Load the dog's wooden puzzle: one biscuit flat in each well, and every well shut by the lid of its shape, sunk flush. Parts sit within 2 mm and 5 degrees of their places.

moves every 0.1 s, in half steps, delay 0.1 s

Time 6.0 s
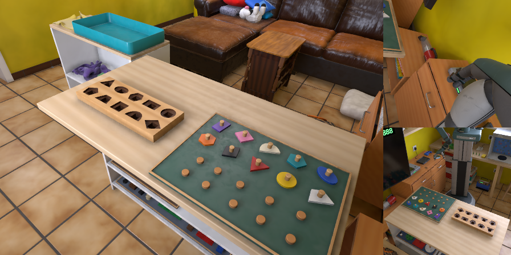C540 R509574243500600501600500505096t515488623i521606624m504606625e522444240

hold
B503500504
B510500515
B519501529
B528501543
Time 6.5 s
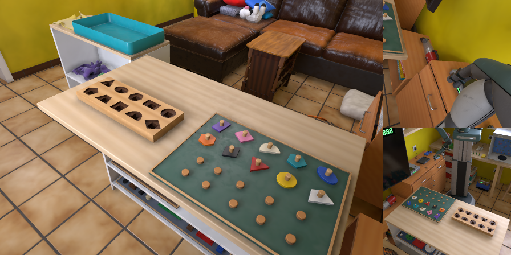C540 R509574247500600501600500508096t515488623i521606624m504606625e523444243

R500500504 B537502554
B543502564
R499500503 B547503571
B548503573
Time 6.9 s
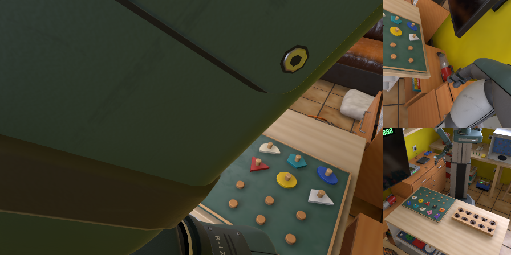C540 R508574276500600501597500525096t515488623i521606624m504606625e522444271

B549503572
B546503569
B542503564
B536502553
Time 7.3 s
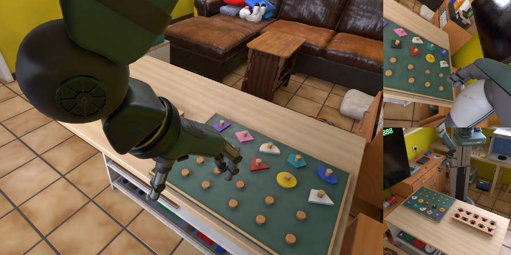C540 R498574310500600500589500545096t515488623i521606624m504606625e513444308

B529501540
B520501528
R501500497 B509501515
hold
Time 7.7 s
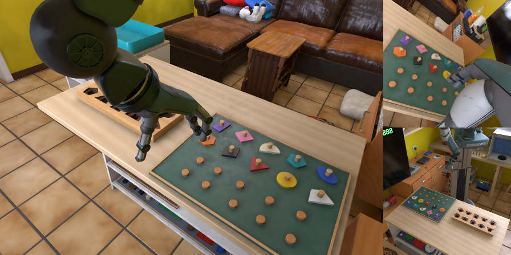C540 R491574327500600500584500555096t515488623i521606624m504606625e504444330

hold
hold
R499500503
hold
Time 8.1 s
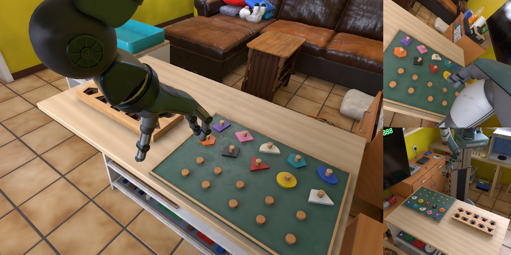C540 R491574327500600501584500555096t515488623i521606624m504606625e504444331

hold
hold
Rm500497500
Ri498500500m500480497
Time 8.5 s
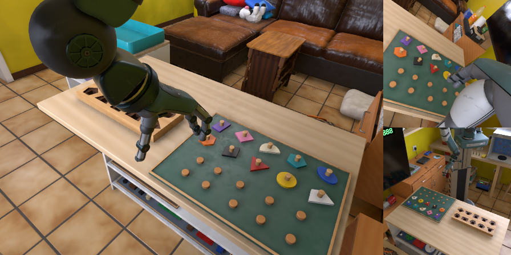C540 R491574327500600501584500555096t515488623i521606624m504606625e504444331

Ri496500500m500453483
Ri495500500m502445459
Rm502461455
Ri498500500m502484468
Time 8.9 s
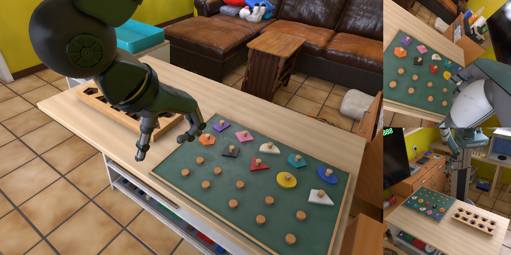C540 R491574327500600501584500555075t515488623i517605624m505551597e504444331

hold
Rm500499495
Rt500502501i499498501m500500498
R506498508500498500500t500512501i499489501
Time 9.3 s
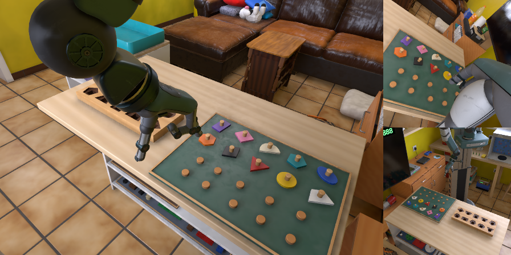C540 R491574327500600500584500555071t515488623i516605624m506543575e504444331

R512496523500496500500i500488501
R523492545500490500500t500512501i500488500
R535486568500486500500t500507499i500489500
R540482585500484500500t500506499i500487500
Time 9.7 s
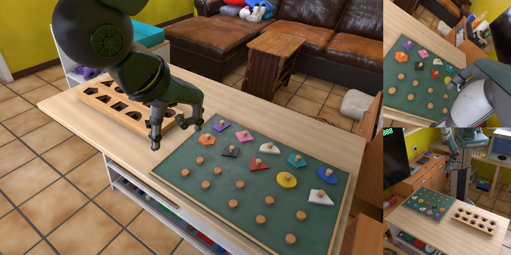C540 R495573334500600500581500559050t515502625i515591625m506543574e501440333

R538482592500484500500t500509499i500488500
R533482597500484500500t500511500i500488500
R529482601500484500500t500511500i500495500
R523484597500484500500t500511500i500495500
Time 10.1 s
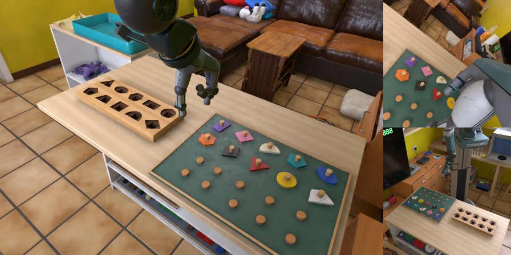C540 R502570351500600500574500567035t515510624i515577625m506543574e492430337

R518484590500486500500t500499500
R509488570502490499500t500506499i501488498m500500498
R503492544502494499500t500504500i500499500m500500501
R501496523m500500501
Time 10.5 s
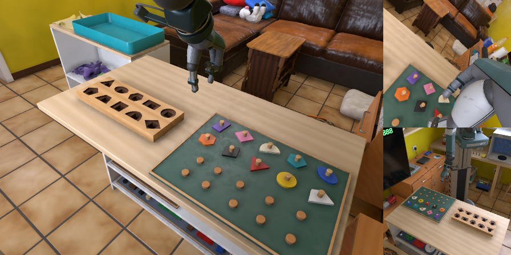C540 R506567370500600500566500575022t515518624i516568625m506543573e486426341

hold
hold
hold
R500502500
R500510500e500510500
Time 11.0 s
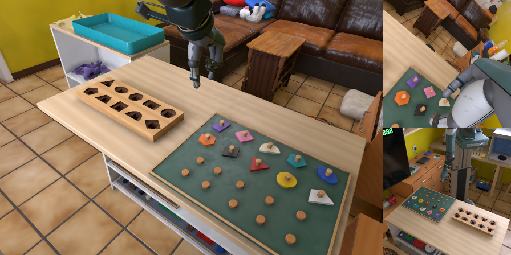C540 R506566372500600500566500575021t515522624i515572625m506543574e485426342

R500520500e500520500
R500530500e497530499
R500538500e497538499
R500546500e500546500
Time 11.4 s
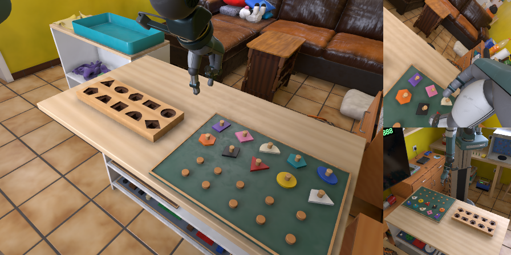C540 R507571372500600500566500575021t515522624i515572625m506543574e485430342

R500554500e504552505
R500552500e504552505
R500544500e501544502
R500540500e500540500
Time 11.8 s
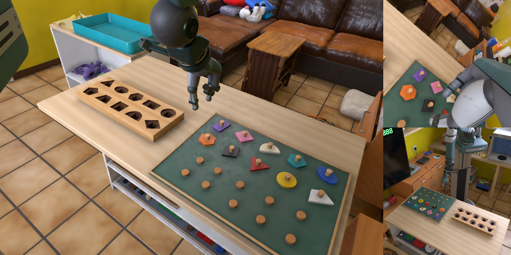C540 R507583372500600500566500575021t515522624i515572625m506543574e485441342

R498538501e498538501
R500540500e500540500
R500540500e499538498
R500540500e499540498
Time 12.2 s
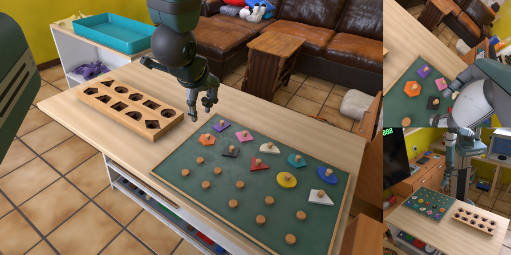C540 R506592372500600500566500575021t515522624i515572625m506543574e485450342

R500542500e500542500
R500540500e500540500
R500542500e500542500
R500542500e500542500
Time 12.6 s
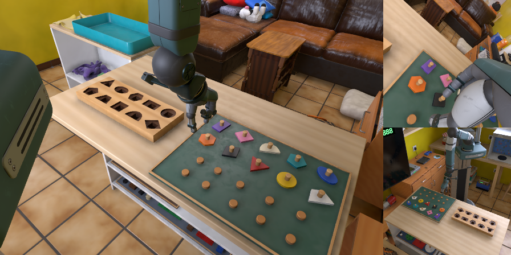C540 R506600372500600500566500575021t515522624i515572625m506543574e485459342

R500542500e500542500
R500542500e500542500
R500540500e500540500
R500538500e500538500
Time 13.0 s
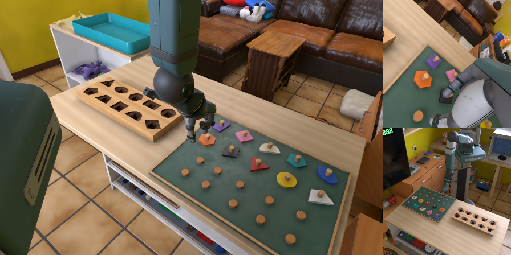C540 R506610372500600500566500575021t515522624i515572625m506543574e485468342

R500538500e500538500
R500540500e500540500
R500540500e500540500
R500540500e500540500
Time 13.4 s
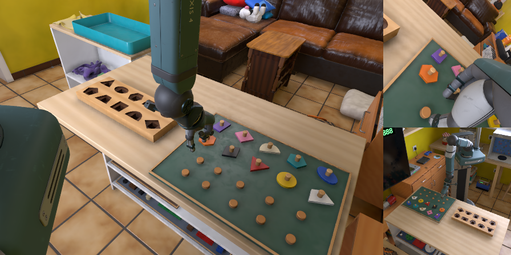C540 R507618372500600500566500575021t515522624i515572625m506543574e485477342

R500534500e497534499
R500526500e496526495
R498516501e496518495
R498508501
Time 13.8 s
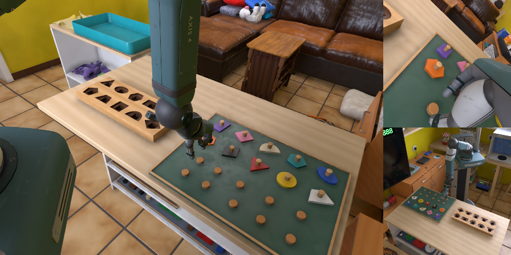C540 R507625372500600500566500575021t515522624i515572625m506543574e485484342

R500502500
hold
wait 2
R503500501
R505500502
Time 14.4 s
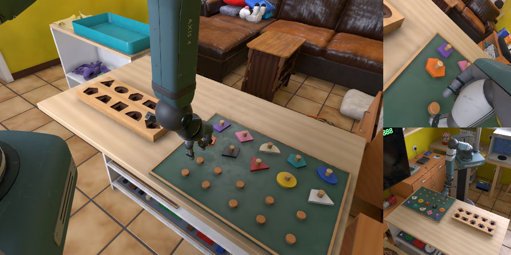C540 R506625372500600500566500575021t515522624i515572625m506543574e485485342

R510500504
R508504503
R504508500
R500510500
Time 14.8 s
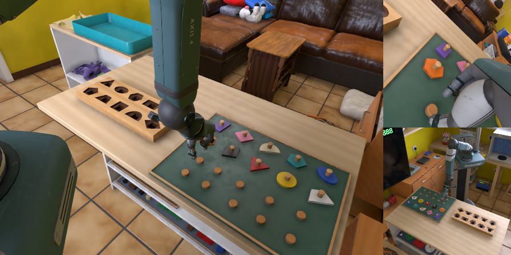C540 R508625373500600500566500575021t515522624i515572625m506543574e485486342

R500512500
R500512500
R500512500
R500510500
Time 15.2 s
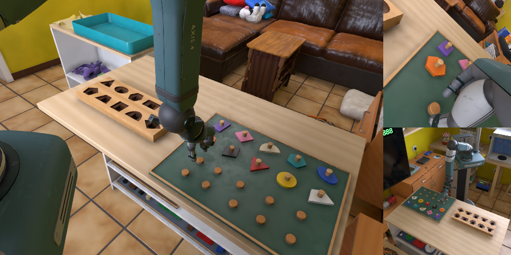C540 R508628373500600500566500575021t515522624i515572625m506543574e486488342

R500510500
R500512500
R500512500
R500510500
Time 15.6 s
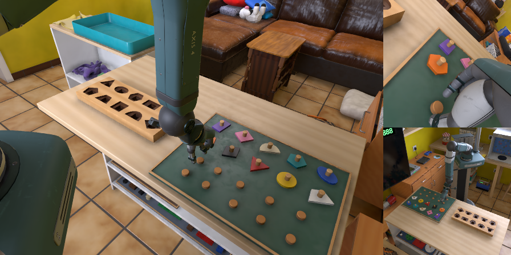C540 R508630373500600500566500575021t515522624i515572625m506543574e487490343

R500510500
R500512500
R500512500
R500510500
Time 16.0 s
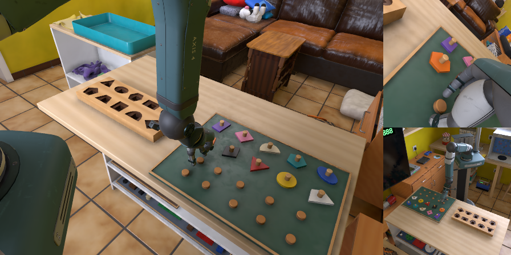C540 R508632373500600500566500575021t515522624i515572625m506543574e487492344

R500510500
R500512500
R500500500 B500500500
hold
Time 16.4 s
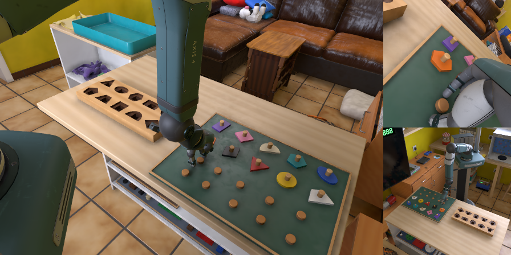C540 R508634373500600500566500575021t515521624i515572625m506543574e488494345

hold
hold
hold
hold
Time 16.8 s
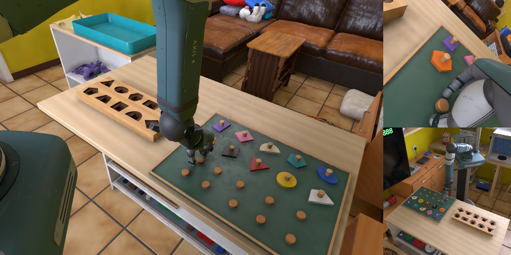C540 R508634373500600500566500575021t515522624i515572625m506543574e488494345

R504500498t500505500i500495500
R508500499498502501500
Rt500505500i500495500
Rt500505500i500495500
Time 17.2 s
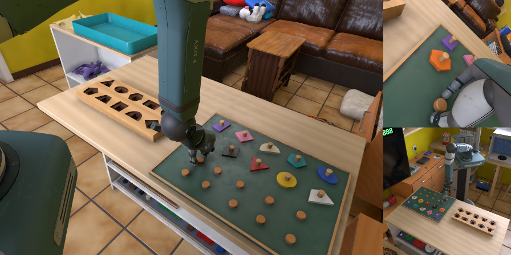C540 R509634373500600500567500575015t515526624i515568625m506543574e488493344

R500500500t500504500i500495500
Rt500504500i500494500
Rt499504500i500494500
Rt500502499i500497499
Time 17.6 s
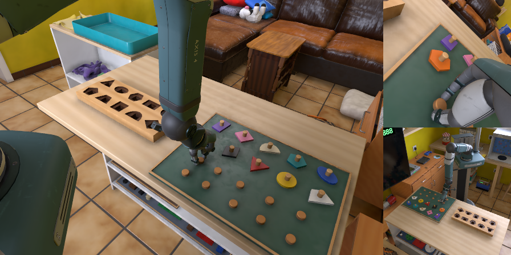C540 R509634373500600500567500575009t516529625i515564626m506543574e488493344

R500498500m500500498
R500488500m500500497
R500476500
R500464500m500500498
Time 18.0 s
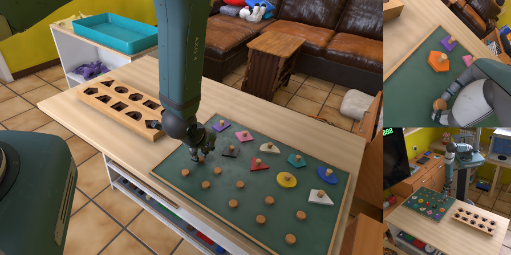C540 R509633373500600499567501575009t515529624i515563625m506543573e488492344

R498458505500498500500
R485462526500492500500
R470472553500486500500
R459486578500480500500
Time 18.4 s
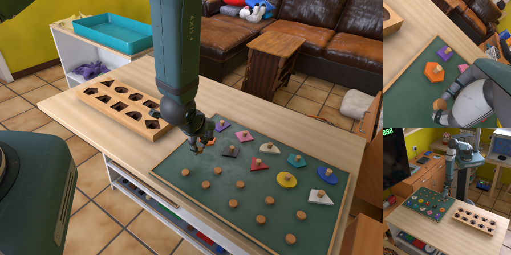C540 R508625375500600500565500576009t515529624i515563625m506544571e484485342

R449496592500478500500
R443500597500478500500
R442498600500478500500
R440498601500478500500
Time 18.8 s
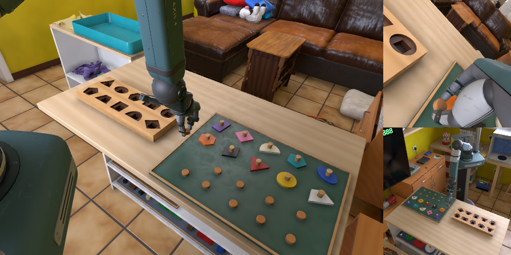C540 R497623396500600499550501586009t515529624i515563625m506544571e475485349

R442500600501480502500
R444500595503482501500
R449500586502484499500
R461500562500488500500
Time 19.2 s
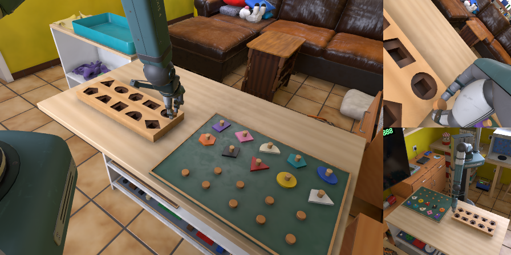C540 R485623417500600499537501593009t515529624i515563625m506544571e466489356

R475500539
R486502519503498501500
R494504507
hold
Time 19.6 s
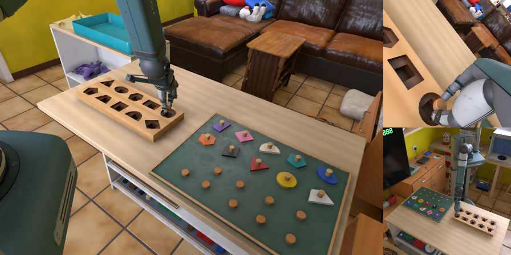C540 R481623424500600499533501594009t515529624i515563625m506544571e462492359

hold
hold
R502510499
R503520501
R503520501
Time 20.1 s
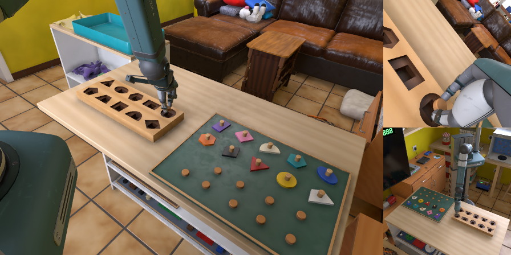C540 R481624424500600500533500594009t515529624i515563625m506544571e462493359

R500514500i500499500m500500499
R500506500t500501500
Rt500499500i500501500m500500501
Rt500496500i500503500m500500501
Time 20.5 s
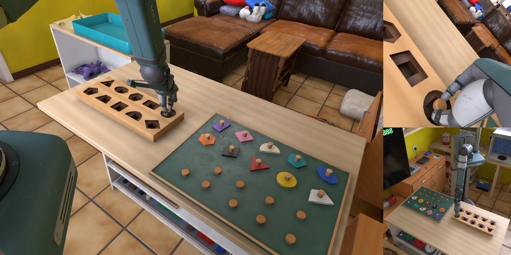C540 R481628424500600500533500594009t515529624i515564626m506544570e462495360

Rt500495500i500505500
Ri500505500
Rm500500501
Rm500500502
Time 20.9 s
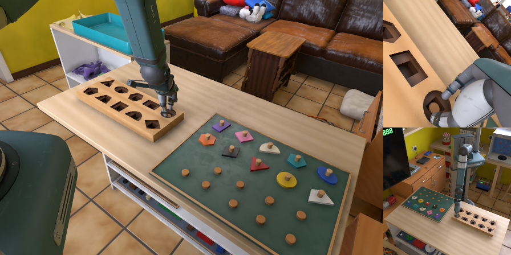C540 R481628425500600500533500594016t515525624i515568626m506544571e462496360

hold
Rm500500502
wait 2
R500488500
R502476495
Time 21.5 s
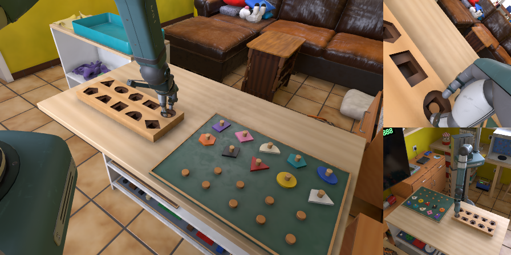C540 R481627424500600500533500594017t515524624i515569626m506544574e462496360

R507474471500504500500
R515480442500508500500
R524488417500510500500
R527496402500512500500
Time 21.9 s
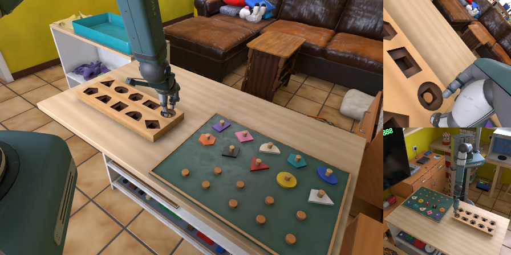C540 R483622416500600500537500593017t515524624i515570626m506544574e463490357

R529502397500514500500
R531502396500516500500
R533500396498518501500
R531500396498518501500
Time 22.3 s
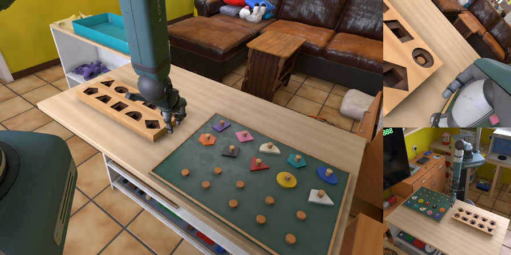C540 R489622394500600501547499588017t515524624i515570626m506544574e469484351

R530502395498520501500
R533502396500520500500
R531508403499520498500
R527518413498518501500
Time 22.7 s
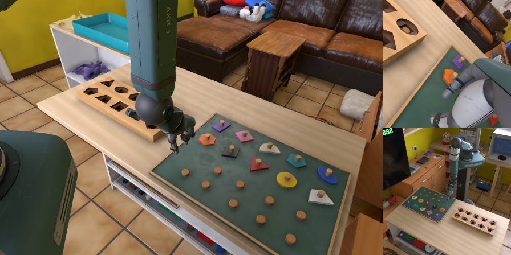C540 R495623372500600501560499580017t515524624i515570626m506544574e478482345

R519522442498514501500
R510522468500508500500
R507516484
R504510494
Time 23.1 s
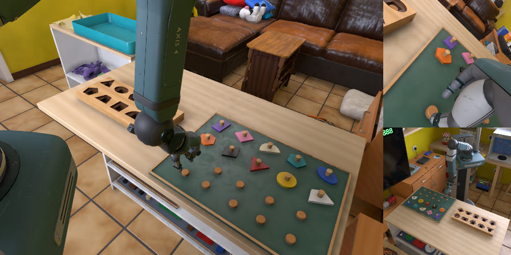C540 R498627362500600500566500575017t515524624i515570626m506544574e485486342

hold
R500502500
hold
hold
R500512500
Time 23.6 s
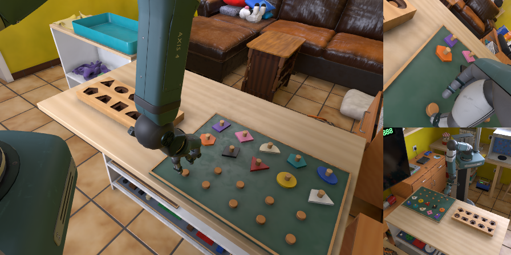C540 R498628361500600500567500575017t515524624i515570626m506544574e486488342

R500524500
R499526498
R500522500500500500500t500505500i500495500
R500514500
